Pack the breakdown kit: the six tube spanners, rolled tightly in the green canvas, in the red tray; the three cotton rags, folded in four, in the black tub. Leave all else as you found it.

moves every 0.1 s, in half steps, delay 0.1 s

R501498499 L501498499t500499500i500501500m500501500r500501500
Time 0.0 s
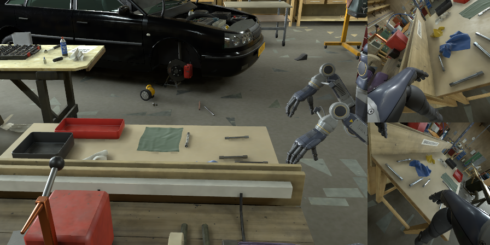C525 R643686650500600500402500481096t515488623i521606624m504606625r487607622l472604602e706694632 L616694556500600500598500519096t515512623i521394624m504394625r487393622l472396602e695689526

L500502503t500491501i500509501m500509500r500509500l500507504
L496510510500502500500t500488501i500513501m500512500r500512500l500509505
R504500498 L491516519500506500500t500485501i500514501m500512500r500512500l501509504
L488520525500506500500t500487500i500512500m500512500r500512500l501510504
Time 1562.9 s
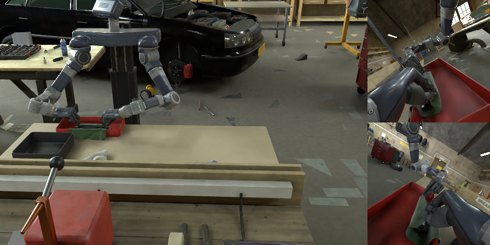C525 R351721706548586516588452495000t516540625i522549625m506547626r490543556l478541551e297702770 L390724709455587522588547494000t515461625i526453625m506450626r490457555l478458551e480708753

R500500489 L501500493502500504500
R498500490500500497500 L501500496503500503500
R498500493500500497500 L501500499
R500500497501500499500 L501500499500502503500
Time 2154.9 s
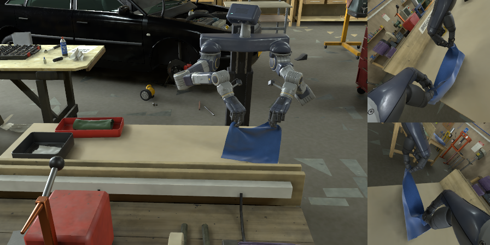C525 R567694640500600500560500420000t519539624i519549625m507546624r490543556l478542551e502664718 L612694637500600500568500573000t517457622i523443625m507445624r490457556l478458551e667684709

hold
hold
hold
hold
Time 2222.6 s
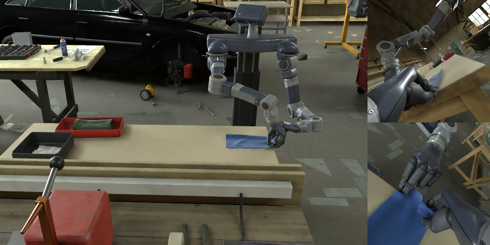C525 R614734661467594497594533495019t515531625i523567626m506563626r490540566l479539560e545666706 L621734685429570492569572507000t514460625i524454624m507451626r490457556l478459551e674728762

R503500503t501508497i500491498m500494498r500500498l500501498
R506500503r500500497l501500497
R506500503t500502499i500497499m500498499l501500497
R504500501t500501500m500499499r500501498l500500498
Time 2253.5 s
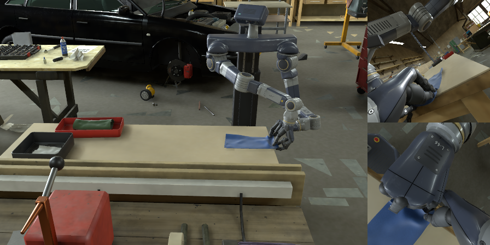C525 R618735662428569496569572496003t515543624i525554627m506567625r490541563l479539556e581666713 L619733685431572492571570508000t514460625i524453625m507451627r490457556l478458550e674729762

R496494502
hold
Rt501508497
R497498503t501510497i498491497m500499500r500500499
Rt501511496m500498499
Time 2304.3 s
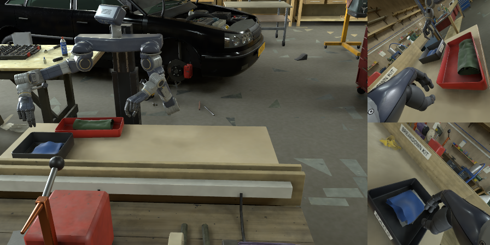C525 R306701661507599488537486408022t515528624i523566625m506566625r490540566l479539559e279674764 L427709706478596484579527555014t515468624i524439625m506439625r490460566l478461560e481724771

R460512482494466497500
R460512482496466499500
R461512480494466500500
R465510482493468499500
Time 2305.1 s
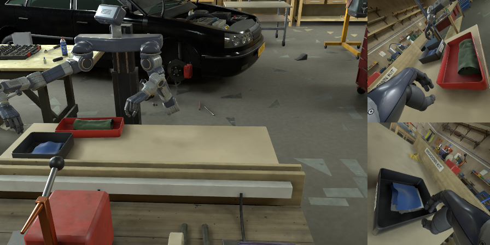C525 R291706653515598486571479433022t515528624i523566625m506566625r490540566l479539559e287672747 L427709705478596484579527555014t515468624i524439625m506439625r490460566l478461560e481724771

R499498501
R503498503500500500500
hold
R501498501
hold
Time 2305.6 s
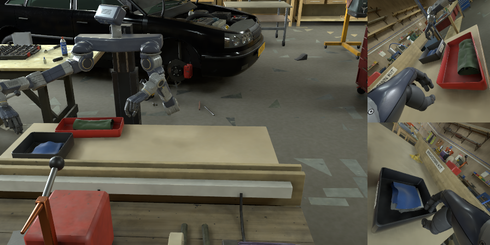C525 R291706653515598486571479433022t515528624i523566625m506566625r490540566l479539559e288672747 L427708706478596484579527555014t515468624i524439625m506439625r490460566l478461560e481724771

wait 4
R503498503
hold
hold
B500501500
B500507500
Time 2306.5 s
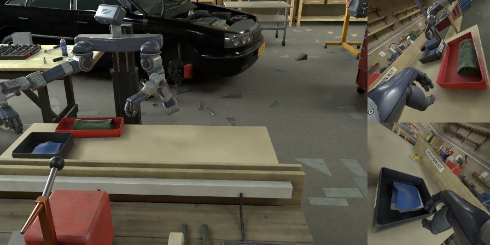C525 R291706653515598486571479433022t515528624i523566625m506566625r490540566l479539559e288672747 L427708706478596484579527555014t515468624i524439625m506439625r490460566l478461560e481724771

B500517499
B500530499
B499542499
B499552498
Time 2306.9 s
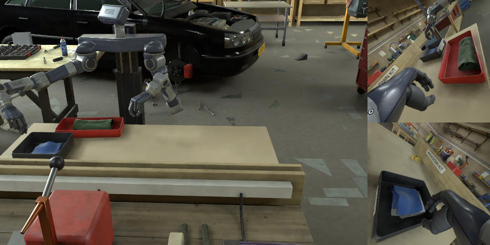C525 R302706653516598486571479433022t515528624i523566625m506566625r490540566l479539559e300672747 L438708705478596484579527555014t515468624i524439625m506439625r490460566l478461560e493724771

B499558498
B500562498
B500563497
B499562497
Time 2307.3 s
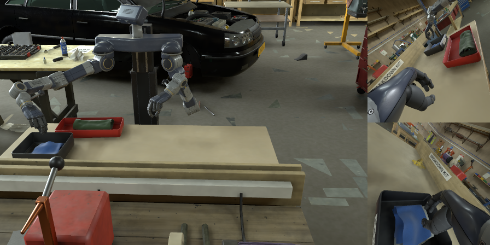C525 R328706652515598486570479432022t515528624i523566625m506566625r490540566l479539559e326672746 L465709703478596484579527555014t515468624i524439625m506439625r490460566l478461560e519724769

B499558498
B500552498
R499498504 B500543498
B499533499
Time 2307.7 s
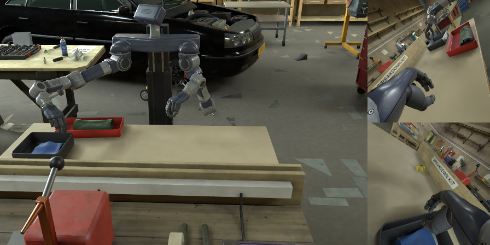C525 R351706652515598485570479432022t515528624i523566625m506566625r490540566l479539559e348672746 L488709702477596484579528554014t515468624i524439625m506439625r490460566l478461560e542724767

B500521500
hold
hold
hold
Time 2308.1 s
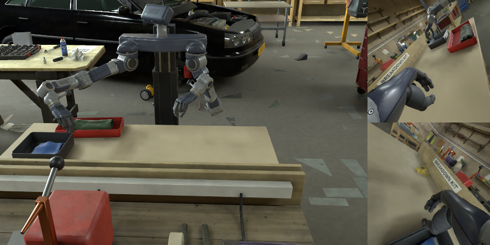C525 R356706652515598485570479432022t515528624i523566625m506566625r490540566l479539559e354672745 L492709702477596485579527554014t515468624i524439625m506439625r490460566l478461560e547724767

hold
hold
hold
hold
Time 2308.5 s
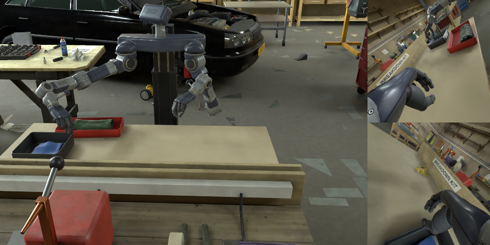C525 R356706652515598485570479432022t515528624i523566625m506566625r490540566l479539559e353672746 L492709702478596484580527554014t515468624i524439625m506439625r490460566l478461560e547724767

hold
hold
R523496499500502500500t500496500i500504500m500504500 L501498484500496500500t500508500i500492500m500492500
R548494498500504500500 L503496465500492500500
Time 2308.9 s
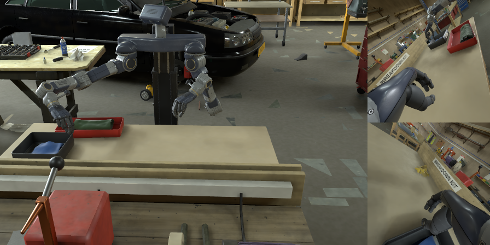C525 R357706652515598485570479431024t515528624i523566625m506567625r490540566l479539559e353673746 L492708700478596484579527555017t515470624i524437625m506437625r490460566l478461560e548724766

R568492494500506500500m500503500 L504496449500488500500
R578490493500508500500 L503494438499484501500
R583490492500508500500e499512507 L502494433499484501500
R585492494500508500500e500506503 L502494433499484501500
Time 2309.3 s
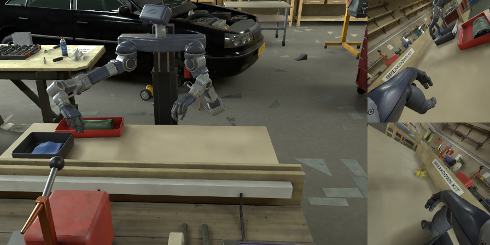C525 R373704650514598485566479428030t515525624i523570625m506569625r490540566l479539559e353677749 L492707687479596482573527563029t515476624i524431625m506431625r490460566l478461560e551720757

R585490491500508500500e506506497 L502494433497484500500
R585492491499508499500e508504488 L500494432499484499500
R582496488499508499500 L497496429499484501500
R579498483496510499500 L493496428497484503500
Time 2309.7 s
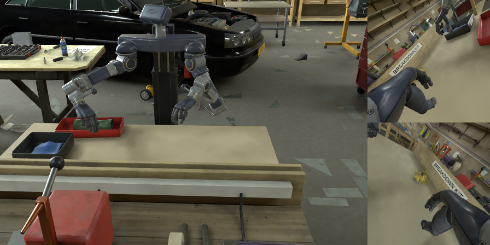C525 R393703646513598483560479423030t515525624i523570625m506569625r490540566l479539559e354678747 L492706669481596480564528572029t515476624i524431625m506431625r490460566l478461560e552715747

R573502477494512497500 L489500427496484502500
R568506476493514496500 L484500423496484502500
R566508476493514496500e519502479 L483500421496484502500e487474458
R567508475493514496500e520500475 L481502423494484503500e484474458
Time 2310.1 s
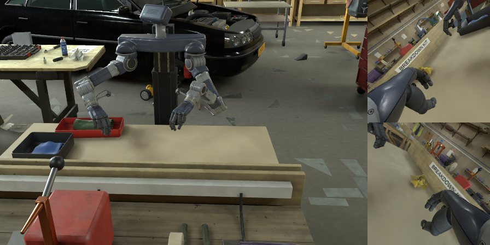C525 R406705641514597478553474419030t515525624i523570625m506569625r490540566l479539559e358679743 L489707654483596476556529578029t515476624i524431625m506431625r490460566l478461560e549710738

R568508473493514496500e524502474 L481502423494484503500e479476458
R567508475493512496500e527504471 L481502423494484503500e473476459
R561506475493512496500e529502472 L483502427496484502500e473476461
R556508478493512496500e527502473 L483502436496486502500e473476464
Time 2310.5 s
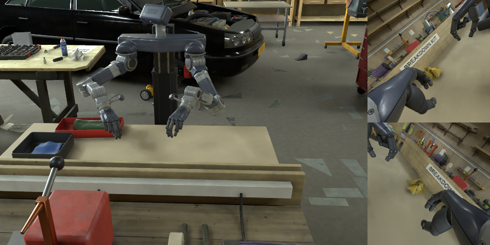C525 R421707634514595472544469416030t515525624i523570625m506569625r490540566l479539559e363679737 L485707636484595472546532583029t515476624i524431625m506431625r490460566l478461560e544704729

R542504484494510497500 L487500452496490502500
R528502490496506499500 L493500469496492502500
R514500497 L497498486
hold
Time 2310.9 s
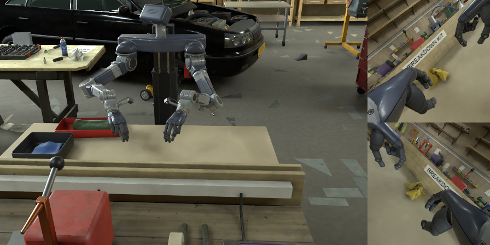C525 R427708631514594469539466414030t515525624i523570625m506569625r490540566l479539559e366679734 L483707628485594469540534585029t515476624i524431625m506431625r490460566l478461560e541701725

R500498503
hold
hold
hold
L500500503
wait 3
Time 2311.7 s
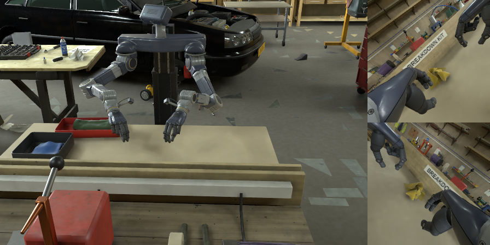C525 R427708631514594469539466415030t515525624i523570625m506569625r490540566l479539559e366680734 L482707628485594469540534585029t515476624i524431625m506431625r490460566l478461560e541701725

B500504500
B500515501
R504498501500500500500 B499530501
R511496502 B499544501
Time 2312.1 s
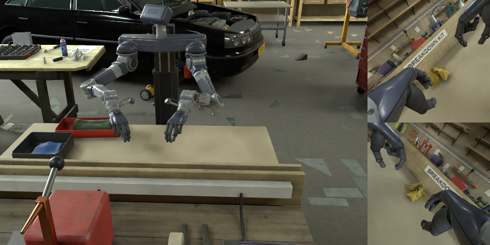C525 R432708631515594469539466415030t515525624i523570625m506569625r490540566l479539559e373680734 L487707628486594469541534585029t515476624i524431625m506431625r490460566l478461560e547701725

B499553501
B499556502
B499552502
B499542501
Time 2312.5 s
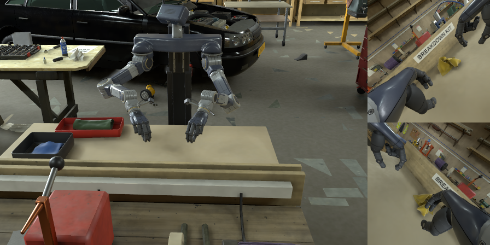C525 R460707630514594469540466415030t515525624i523570625m506569625r490540566l479539559e397680732 L514708627485594469539535585029t515476624i524431625m506431625r490460566l478461560e571701724

B499529501
L489498503 B500514501
hold
hold
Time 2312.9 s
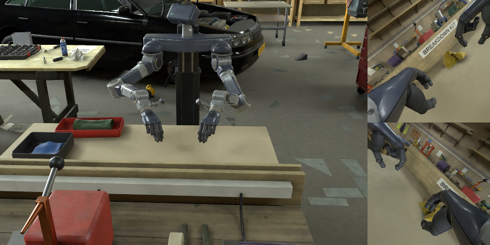C525 R467707629514594469540466415030t515525624i523570625m506569625r490540566l479539559e405680732 L522708627485594469540535585029t515476624i524431625m506431625r490460566l478461560e579701724

hold
R506498503
hold
hold
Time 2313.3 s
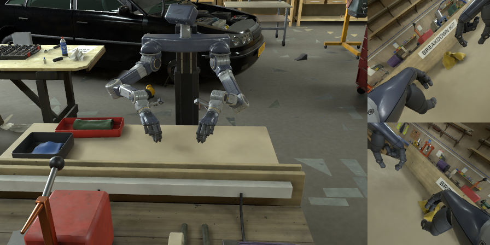C525 R467707629515594469540466415030t515525624i523570625m506569625r490540566l479539559e405680732 L521708627485594469540534585029t515476624i524431625m506431625r490460566l478461560e579701724

hold
hold
R500502503 L500502503
R500512503e503514497 L500512503e499512499
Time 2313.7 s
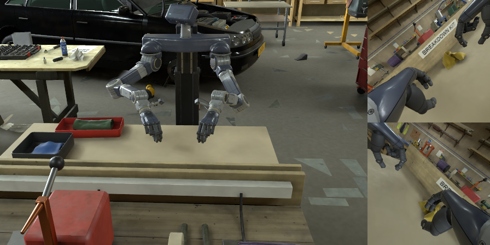C525 R466708629515594469540466415030t515525624i523570625m506569625r490540566l479539559e405680732 L521708627485594469540534585029t515476624i524431625m506431625r490460566l478461560e579702724

R501530501e503532497 L501530501e499530499
R501542501e503544497 L501542501e499542499
R501546501e504546498 L500546500e499544499
R500542503e501544499 L500542503e499542499
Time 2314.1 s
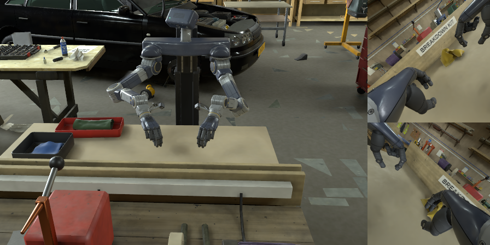C525 R467717629515594469540466415030t515525624i523570625m506569625r490540566l479539559e405688732 L521717626485594469540534585029t515476624i524431625m506431625r490460566l478461560e579710724

R500532503e501538499 L499534504e498538496
R500516503 L500516503e498522496
hold
hold
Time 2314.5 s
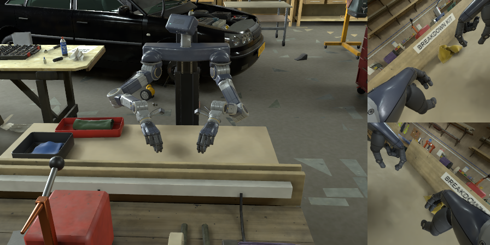C525 R466721629515594469540466415030t515525624i523570625m506569625r490540566l479539559e405693731 L521721626485594469540535585029t515476624i524431625m506431625r490460566l478461560e579715724

hold
hold
R501502496494502497500t500501500i500499500m500499500
R500502489488502495500
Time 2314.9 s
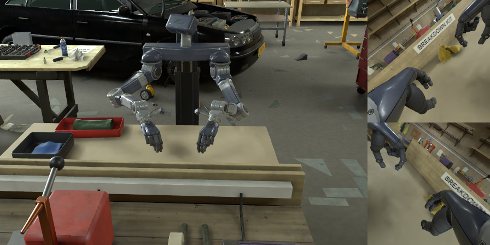C525 R467721628516593466539463416029t515525624i523569625m506569625r490540566l479539559e405694732 L521721626485594469540534585029t515476624i524431625m506431625r490460566l478461560e579715724

R499502483484504494500
R498504479481506494500
R499506475480506492500
R499506475478506491500
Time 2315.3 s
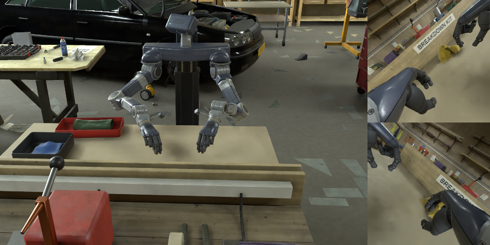C525 R466722623518587455534451419028t515525624i523569625m506569625r490540566l479539559e406700733 L521721626485594469540534585029t515476624i524431625m506431625r490460566l478461560e579715724

R499506475478506491500
R499506475478506491500
R498506476480506492500
R498506476480506492500
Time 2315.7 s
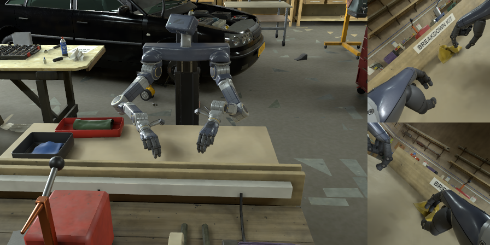C525 R466723616522578441527437427028t515525624i523569625m506569625r490540566l479539559e411707734 L521721626485594469540534585029t515476624i524431625m506431625r490460566l478461560e579715724

R502506474480506492500
R503508476481506494500
R506510476486506495500
R494502503503500500500 L496502499
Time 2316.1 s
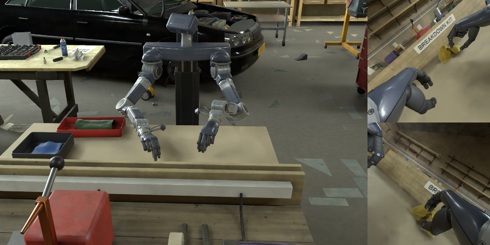C525 R466722612522571433523429433028t515525624i523569625m506569625r490540566l479539559e415711734 L522721627485594469539535585029t515476624i524431625m506431625r490460566l478461560e579715724

hold
hold
hold
hold
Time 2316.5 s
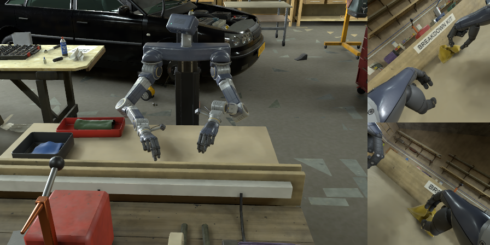C525 R466722612522571433523430433028t515525624i523569625m506569625r490540566l479539559e415710734 L522721627485594469540535585029t515476624i524431625m506431625r490460566l478461560e579715724

R497496500
R499490501
R499484501
R500484503
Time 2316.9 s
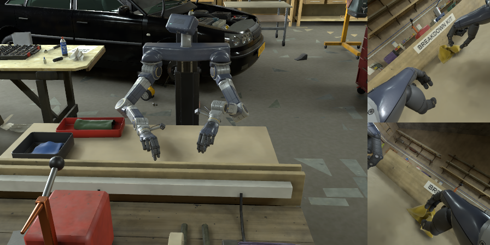C525 R466721612522571434523430432028t515525624i523569625m506569625r490540566l479539559e414710734 L521721626485594469540534585029t515476624i524431625m506431625r490460566l478461560e579715724

hold
hold
hold
hold
B500502500
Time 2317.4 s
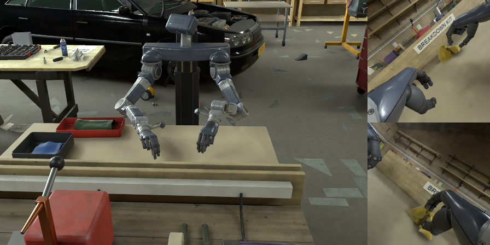C525 R466719612522571434523430432028t515525624i523569625m506569625r490540566l479539559e414710734 L521721626485594469540534585029t515476624i524431625m506431625r490460566l478461560e579715724

B500512500
B500528500
B499540500
B499543501
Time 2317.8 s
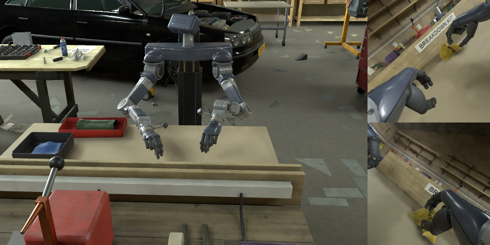C525 R475719611522571433523430432028t515525624i523569625m506569625r490540566l479539559e425710733 L531721626486594469540534585029t515476624i524431625m506431625r490460566l478461560e589715723

B499536501
B500521500
hold
hold
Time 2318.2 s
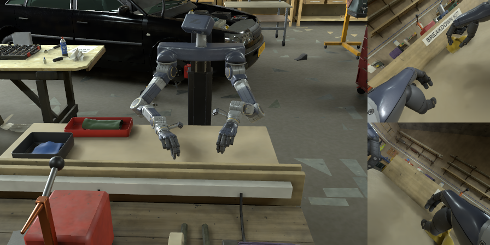C525 R488719611522572434523430432028t515525624i523569625m506569625r490540566l479539559e435710732 L543721625485594469539535585029t515476624i524431625m506431625r490460566l478461560e599715723

hold
hold
hold
hold
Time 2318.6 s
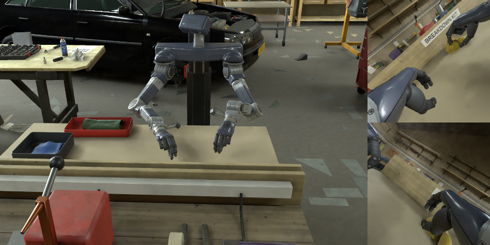C525 R486720611522571434523430432028t515525624i523569625m506569625r490540566l479539559e434710732 L542721625485594469539534585029t515476624i524431625m506431625r490460566l478461560e599715723

R500498503
hold
hold
hold
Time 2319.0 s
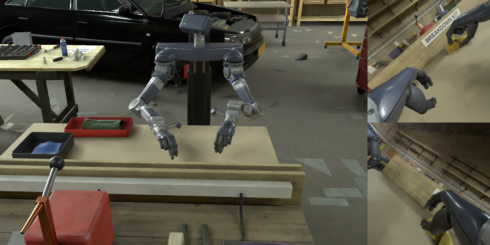C525 R486720611522571434523430432028t515525624i523569625m506569625r490540566l479539559e435710732 L542721625485594469540534585029t515476624i524431625m506431625r490460566l478461560e599715723

R496500502
R489502500499502499500
R479502499497504500500
R476504500497504500500
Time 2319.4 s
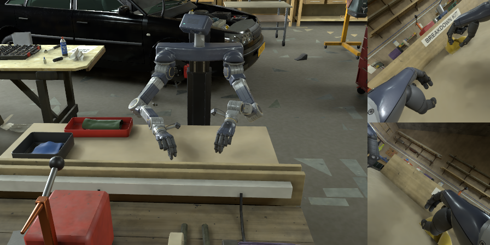C525 R484720610521571433522429433028t515525624i523569625m506569625r490540566l479539559e434710733 L542721625485594469540534585029t515476624i524431625m506431625r490460566l478461560e599715723

R476504500499504499500
R477506498499504499500
R477506498497504500500
R477504498497504500500
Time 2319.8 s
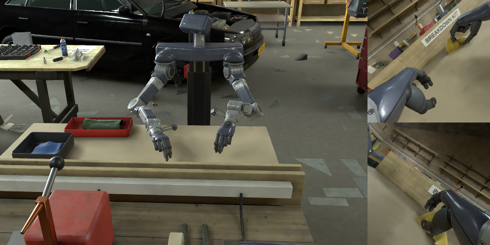C525 R478721610520570431519428433028t515525624i523569625m506569625r490540566l479539559e433710734 L542721625485594469540534585029t515476624i524431625m506431625r490460566l478461560e599715723

R476504500
R476504497499504499500
R479506494496504499500
R485508489496502499500
